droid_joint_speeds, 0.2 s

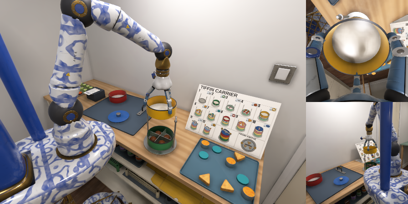R joints -2 14 -16 110 5 57 27, 457 -83 263, 0 0 -100, 73 -68 0, 142, tips 0 -81 146, 69 39 147, -70 40 146. Torso joints 580. Base. Camera 7 -569 648, 55 68 -50, 78 -63 0

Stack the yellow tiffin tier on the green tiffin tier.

[0.06, 0.29, 0.04, 0.30, 0.12, -0.58, -0.11, 0.09, 0.000, 0.000, 0.000, 0.000, 0.000, 0.000, 0.000, 0.000, 0.000, 0.000, 0.000, 0.000, 0.00]
